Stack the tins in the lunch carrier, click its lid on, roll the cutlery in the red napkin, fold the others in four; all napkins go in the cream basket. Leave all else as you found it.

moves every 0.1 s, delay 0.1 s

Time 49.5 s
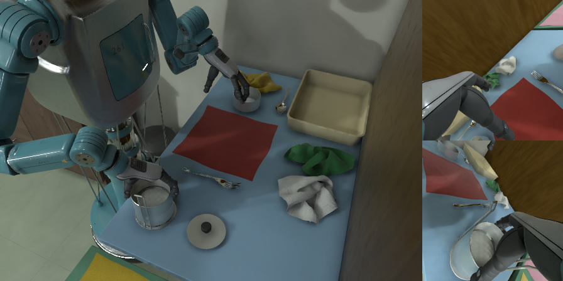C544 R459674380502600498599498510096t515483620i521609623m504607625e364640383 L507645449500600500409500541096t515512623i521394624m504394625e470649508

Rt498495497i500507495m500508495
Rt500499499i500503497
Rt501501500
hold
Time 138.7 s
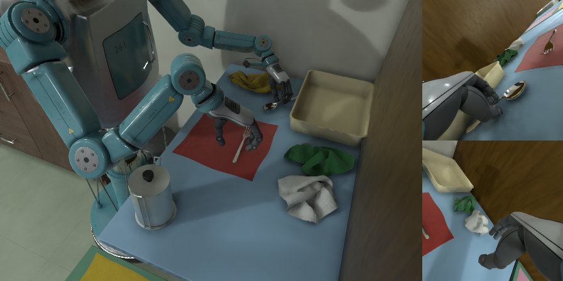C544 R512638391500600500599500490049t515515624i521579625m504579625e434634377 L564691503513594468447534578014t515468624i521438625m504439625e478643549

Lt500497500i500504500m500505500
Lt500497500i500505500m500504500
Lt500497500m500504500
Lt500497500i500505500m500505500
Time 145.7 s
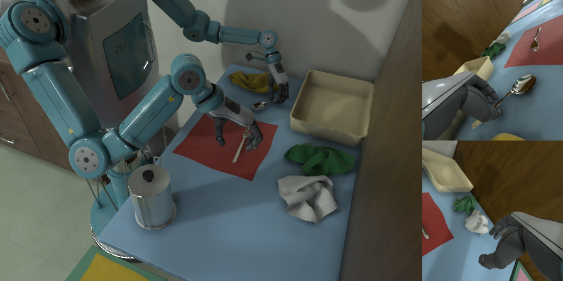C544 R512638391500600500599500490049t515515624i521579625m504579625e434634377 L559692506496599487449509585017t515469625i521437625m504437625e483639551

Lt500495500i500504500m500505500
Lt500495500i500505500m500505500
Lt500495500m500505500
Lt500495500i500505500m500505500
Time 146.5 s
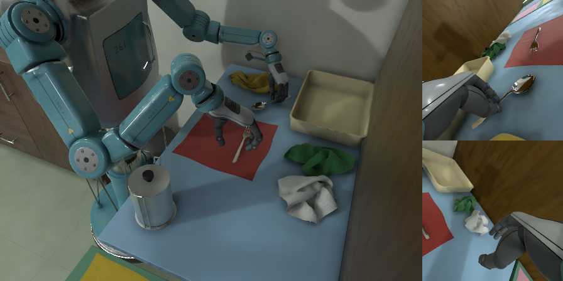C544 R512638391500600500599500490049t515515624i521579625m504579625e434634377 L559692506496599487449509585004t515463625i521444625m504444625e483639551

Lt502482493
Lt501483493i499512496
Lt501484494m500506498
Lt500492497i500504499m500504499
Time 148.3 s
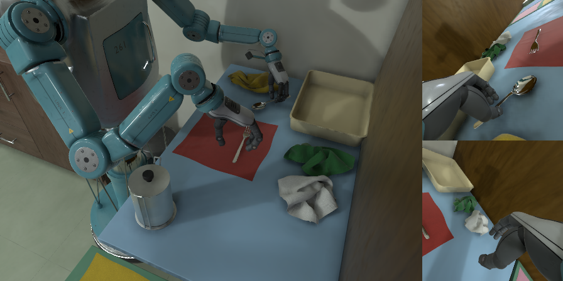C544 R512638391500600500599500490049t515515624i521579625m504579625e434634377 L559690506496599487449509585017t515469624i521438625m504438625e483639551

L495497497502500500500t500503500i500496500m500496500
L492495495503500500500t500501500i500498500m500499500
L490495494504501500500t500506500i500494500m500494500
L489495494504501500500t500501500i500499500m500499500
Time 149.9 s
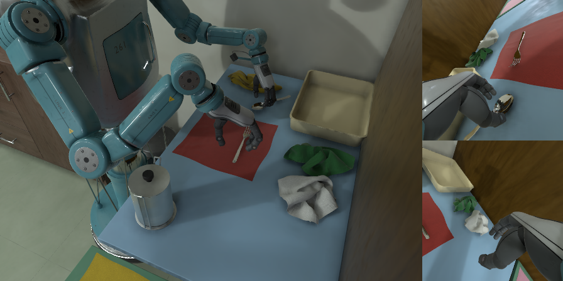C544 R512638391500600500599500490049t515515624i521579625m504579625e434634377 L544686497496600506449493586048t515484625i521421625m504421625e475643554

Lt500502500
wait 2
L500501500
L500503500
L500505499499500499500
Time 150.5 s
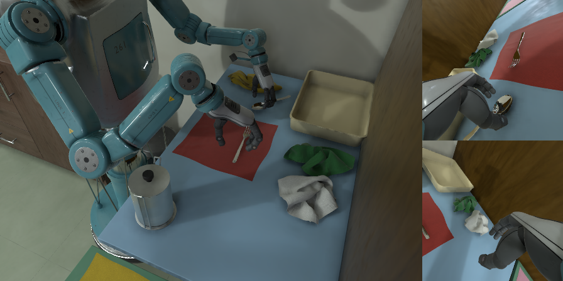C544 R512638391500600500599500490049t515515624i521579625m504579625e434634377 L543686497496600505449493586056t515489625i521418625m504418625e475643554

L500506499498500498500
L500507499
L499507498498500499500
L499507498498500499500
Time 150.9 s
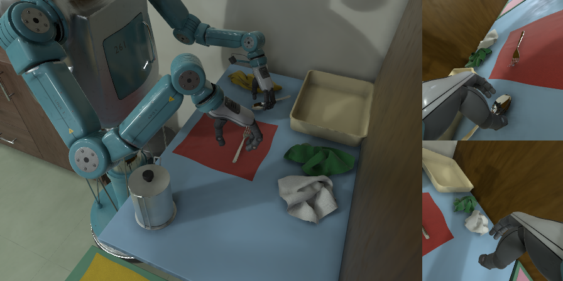C544 R512638391500600500599500490049t515515624i521579625m504579625e434634377 L543689496498600504449496586056t515489625i521418625m504418625e474644554

L500507499498500499500
L500506499499500499500
L500505499499500499500
L500503499
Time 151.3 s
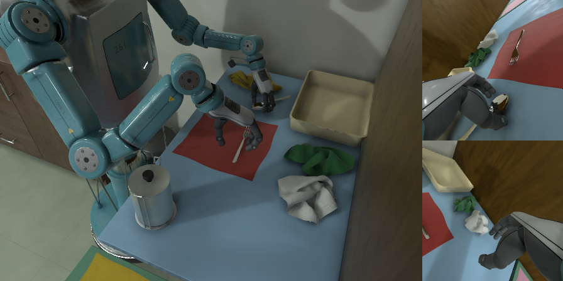C544 R512638391500600500599500490049t515515624i521579625m504579625e434634377 L543692495500600501449499586056t515489625i521418625m504418625e472645553

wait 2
Lt500497500i500503500m500503500
Lt500494500m500502500
Lt500499500i500501500m500501500
Lt500496500i500503500m500502500
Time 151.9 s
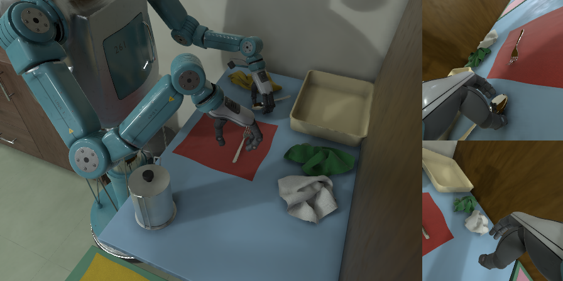C544 R512638391500600500599500490049t515515624i521579625m504579625e434634377 L543692495500600500449500586052t515486625i521420625m504419625e472645553

Lt500489498i500508499m500505499
Lt500498500i500503500m500504500
Lt500494500i500504500m500503500
Lt500504501i500498501m500500501
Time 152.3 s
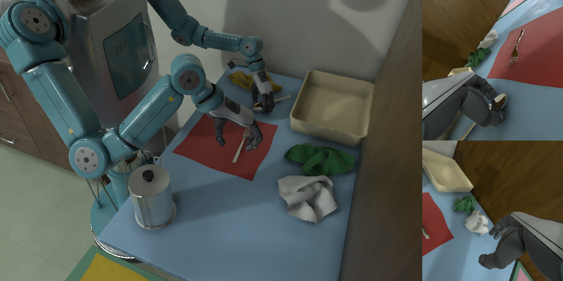C544 R512638391500600500599500490049t515515624i521579625m504579625e434634377 L543692495500600500449500586041t515480624i521425625m504423625e472645553

Lt500501500i500499500
Li500501500m500502500
Lt500497500i500504500m500505500
Lt500495500i500503500m500502499
Lt500499500i500501500m500501500
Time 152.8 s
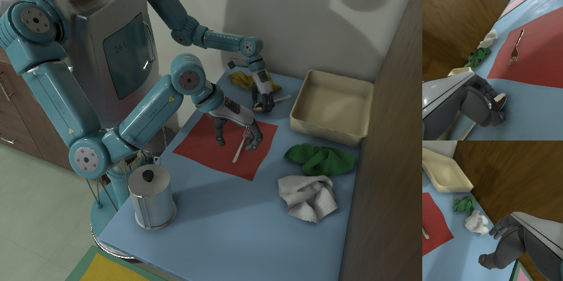C544 R512638391500600500599500490049t515515624i521579625m504579625e434634377 L543692495500600500449500586039t515480624i521427625m504426626e472645553

Lt500497500i500502500m500502500
Lt501488498i500509499m500506499
Lt502478494i499515496m500509497
Lt502476492i499516495m500509497
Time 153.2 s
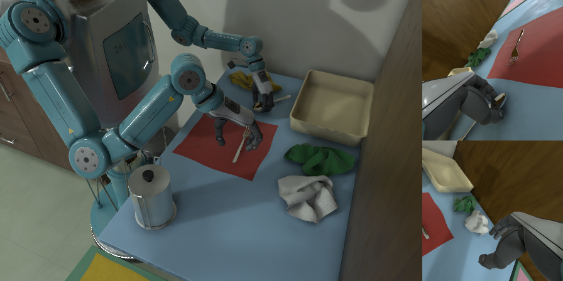C544 R512638391500600500599500490049t515515624i521579625m504579625e434634377 L543692495500600500449500586027t516472624i521432625m504430625e472645553

Lt501482493i499513496m500508498
L500499500t501489496m500506499
Lt500493498i500508498m500505499
L500500501t501492498i500509498m500504500
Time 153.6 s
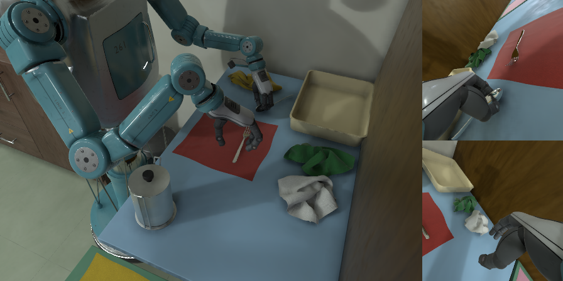C544 R512638391500600500599500490049t515515624i521579625m504579625e434634377 L543692495500600500449500586002t517457619i520441622m504439623e472645553

L500499501t501491497i500510497m500504500
L500498500t501489496i500510497m500505500
L500498500t501488496i500511497m500505499
L500498500i500512496m500505498
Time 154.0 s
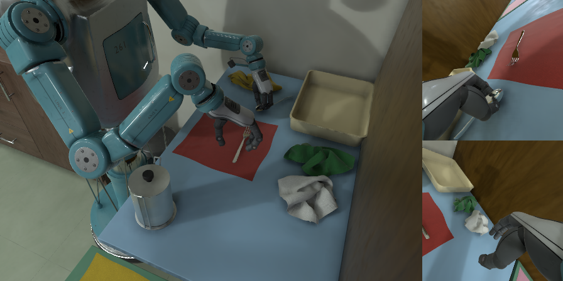C544 R512638391500600500599500490049t515515624i521579625m504579625e434634377 L543691495500600500449499586000t516457620i520442623m504440624e472645553

Lt502487495i500513496m501506498
Lt502485494
hold
Lt502484493i499513495m500506498
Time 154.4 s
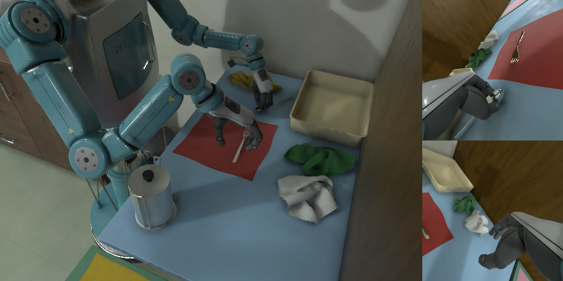C544 R512638391500600500599500490049t515515624i521579625m504579625e434634377 L543691495500600501449499586000t517458621i522444624m505441624e472644553

L500499500
hold
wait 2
L500499500
L500498500
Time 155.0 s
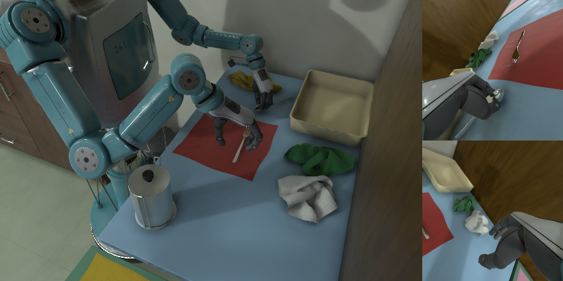C544 R512638391500600500599500490049t515515624i521579625m504579625e434634377 L543691495500600500449499586000t517458621i522444624m505441625e472644553

L500495500
L500492499500499499500
L499489497499498499500
L497487496498497499500
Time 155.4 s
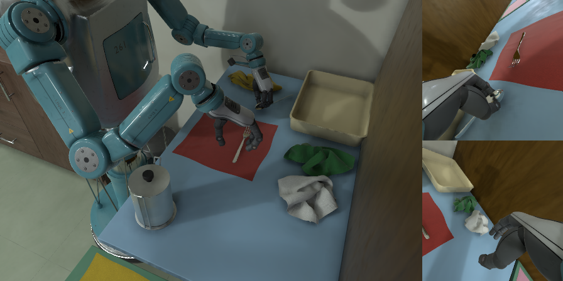C544 R512638391500600500599500490049t515515624i521579625m504579625e434634377 L543689495500600500449500586000t517458621i522444624m505441625e472644554

L496486495497496499500
L497485494497495498500t503483492i498514494m500507497
L498488495498496498500
L498492496499497499500
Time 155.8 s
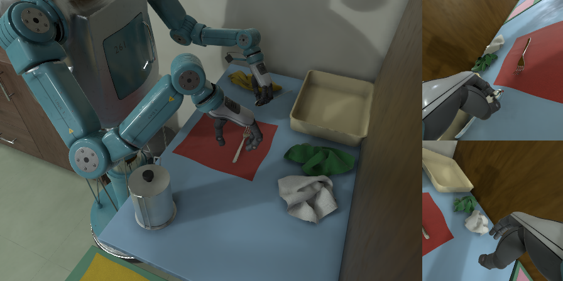C544 R512638391500600500599500490049t515515624i521579625m504579625e434634377 L542682493503600496443505582000t517458621i521444624m505442624e470645554

hold
hold
hold
L498500497499499499500
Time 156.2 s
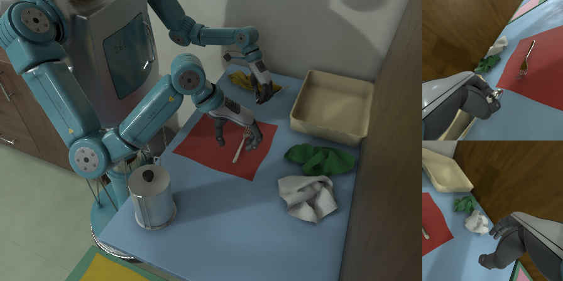C544 R512638391500600500599500490049t515515624i521579625m504579625e434634377 L542681492503600496442505581000t517458621i520444624m504443624e470645554

L496499493499498498500m500505498
L492498486498497497500
L488497480498495496500
L484497475497493495500
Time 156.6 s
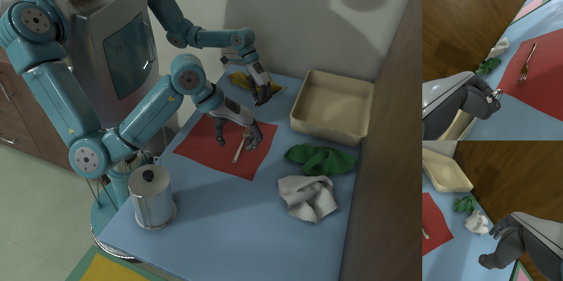C544 R512638391500600500599500490049t515515624i521579625m504579625e434634377 L539680486508600494438510578000t517458621i520444624m504443624e466648551

L483496471496492493500
L482496470496492493500
L482496470496492493500
L483497470496492494500e476508479
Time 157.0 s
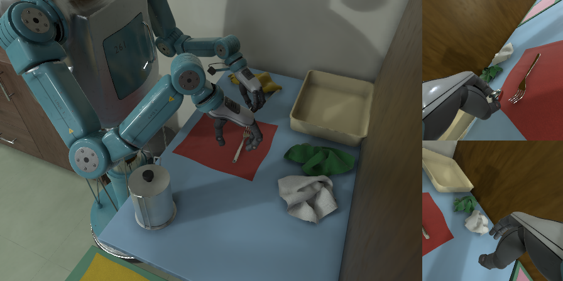C544 R512638391500600500599500490049t515515624i521579625m504579625e434634377 L532678474518598490431520569000t517458621i520444624m504443624e455653542

L483497471496492494500e483505486
L484499471497493493500e487503490
L485501472497494493500e490502490
L486503473497494494500e492502489
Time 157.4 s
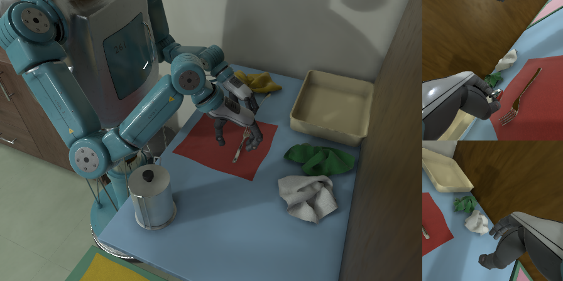C544 R512638391500600500599500490049t515515624i521579625m504579625e434634377 L526678462528595487426529561000t517458621i520444624m504443624e449655538

L488505474497494494500e494502488
L489506474497494494500e493501485
L489506474497494494500e491501483
L488506473498495494500e491500481
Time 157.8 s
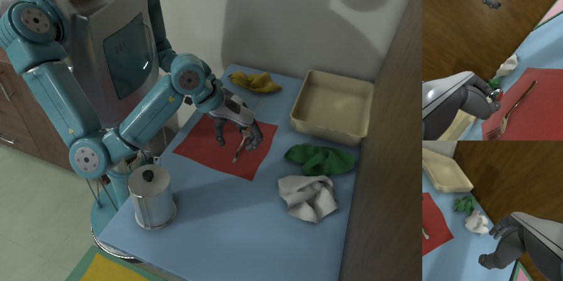C544 R512638391500600500599500490049t515515624i521579625m504579625e434634377 L521680451537592486424539553000t517458621i520444624m504443624e446655532

L488506474498495494500e492500480
L489506475498495494500e495500482
L490506478498495495500e499499484
L493506483498496496500e501499488
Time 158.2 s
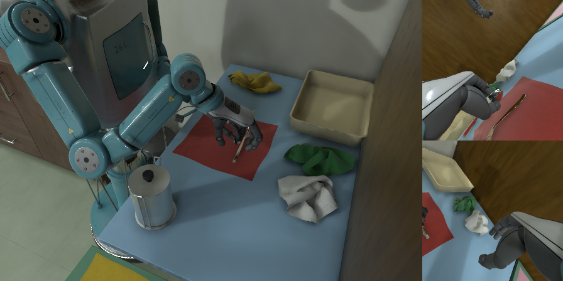C544 R512638391500600500599500490049t515515624i521579625m504579625e434634377 L516682440546588487424547545000t517458621i520444624m504443624e443655524

L495507488e502499492
L497509494499499499500e505500497
L499509497e507500500
L500509499e508500502
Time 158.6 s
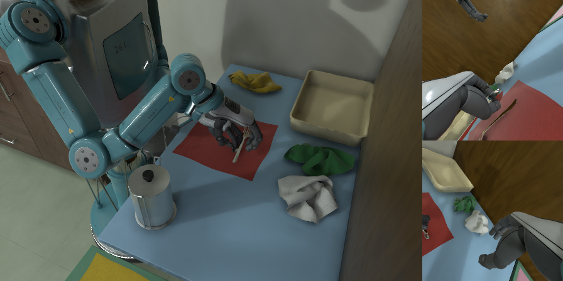C544 R512638391500600500599500490049t515515624i521579625m504579625e434634377 L515685435549586486424550542000t517458621i520444624m504443624e444655520

L499509499e507500502
L499509500t501483493m500504499e504500501
L500507500
L500504499
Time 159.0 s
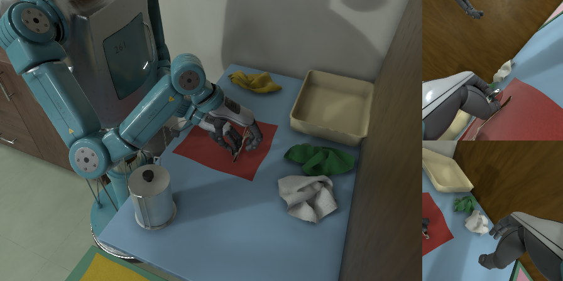C544 R512638391500600500599500490049t515515624i521579625m504579625e434634377 L514689435549586486424550542000t517458621i520444624m504442625e446655521

L500502499
hold
L500501500
hold
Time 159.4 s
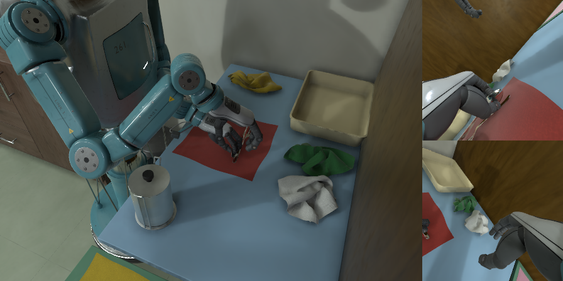C544 R512638391500600500599500490049t515515624i521579625m504579625e434634377 L514690435549586486424550542000t517458622i520444624m504442625e446655521

hold
Lt501487494i500511495m500504498
Lt500495498i500504498m500501499
Lt500501500i500499500m500499500
Lt500501500i500499500m500498500
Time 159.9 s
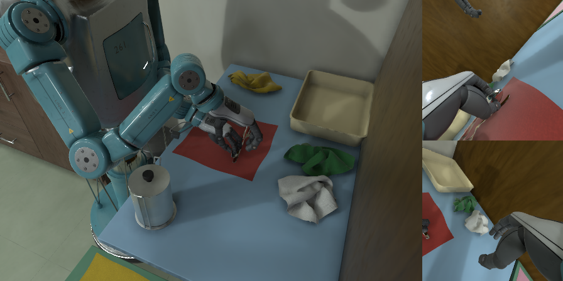C544 R512638391500600500599500490049t515515624i521579625m504579625e434634377 L514690435549586486424550542001t517458622i520443624m504442625e446655520

Lt500502500i500498500m500498500
Lt500502500i500498500m500497500
Lt500507500i500494500m500494500
Lt499514502i500489501m500491500
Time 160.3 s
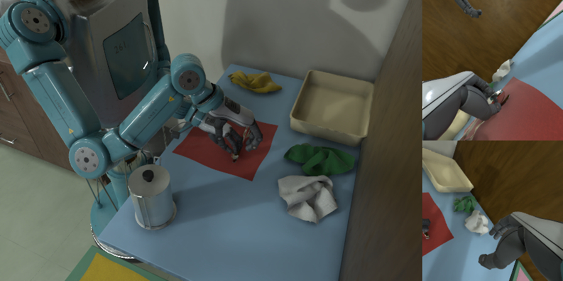C544 R512638391500600500599500490049t515515624i521579625m504579625e434634377 L514690435549586486424550542007t517461622i520440624m504439625e446655520

Lt499513502i501491501m500492500
Lt499510502
hold
hold
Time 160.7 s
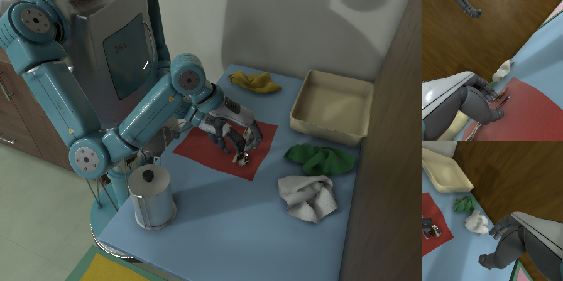C544 R512638391500600500599500490049t515515624i521579625m504579625e434634377 L514690435549586486424550542029t516474624i521431625m504430625e446655520

Lt499503500
hold
Lt499504500
hold
Lt500504501
hold
L500499500
L499498500t500505501i500499500m500499500
L499495501
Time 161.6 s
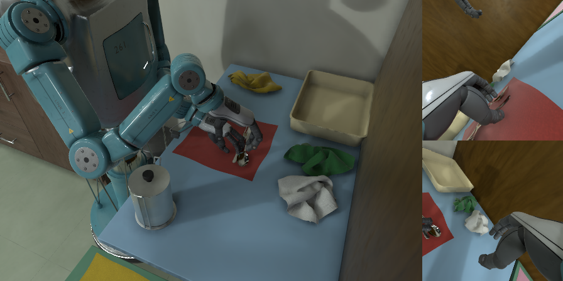C544 R512638391500600500599500490049t515515624i521579625m504579625e434634377 L514690435549586486424550542032t515477625i521430625m504430625e446655521

L499491501t500505500i500498500m500498500
L500488502t500501500
L502488504501500501500t500499499
L507488508500500502500t500497500
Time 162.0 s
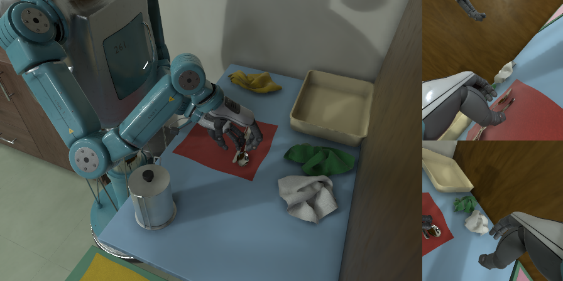C544 R512638391500600500599500490049t515515624i521579625m504579625e434634377 L514686436549586486424550542038t515481625i521429625m504428625e446655521

L513487512499501503500e516499513
L518487517499502505500t500494500i500503500m500502500e526498520
L522487519499502506500t500498500i500501500e534496523
L524488521499502506500m500501500e532494523
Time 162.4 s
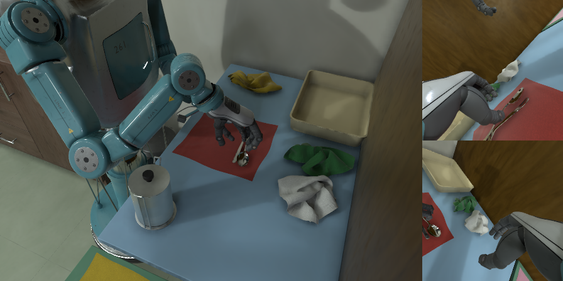C544 R512638391500600500599500490049t515515624i521579625m504579625e434634377 L521680442542589485422545543031t515476625i521430625m504429625e456654529

L523488521499502506500m500501500e527493521
L521489519499502505500
L518491516500502504500i500501500
L513494511500501503500
